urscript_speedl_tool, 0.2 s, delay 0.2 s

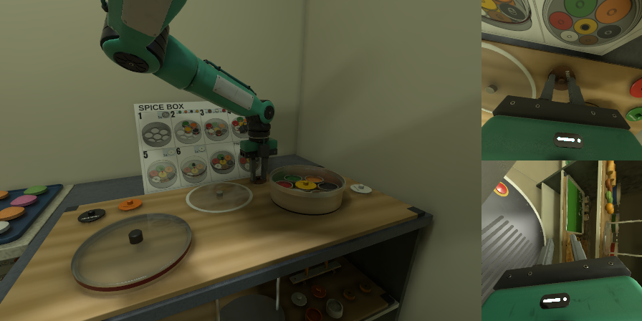R 176 608 68, -69 55 47, -36 -83 43, 34. L 54 275 685, 0 100 0, 93 0 37, 28. Base. Camera 1127, 0 31 95, 100 2 0

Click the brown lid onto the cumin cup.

speedl(in_tool([0.000, 0.000, 0.000, 0.00, 0.00, 0.00]), a=5) # right
rq_move(175) # right
speedl(in_tool([0.002, -0.003, 0.001, 0.00, 0.00, 0.00]), a=5) # left
rq_move(255) # left
set_base([0.000, 0.000, 0.00])
